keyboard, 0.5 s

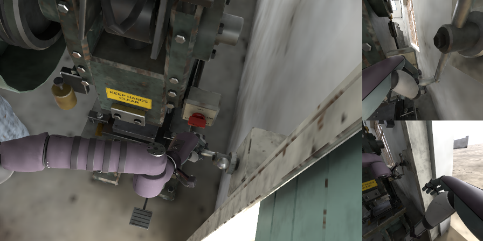R -27 902 -73, -14 65 74, 92 -18 34, 114, tips 15 -24 137, 21 109 141, 4 109 141, -13 110 136, -28 111 118. L 170 962 361, 60 79 13, -23 33 -92, 0, tips 17 -52 129, 18 -38 61, 5 -30 118, -5 -21 98, -24 -29 92. Camera 1940, 9 90 43, 100 -10 0

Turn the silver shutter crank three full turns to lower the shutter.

R> a1 L> d5 r103 w22 i1 l1 thumb 6 1 2 index 5 1 2 little -1 5 -5
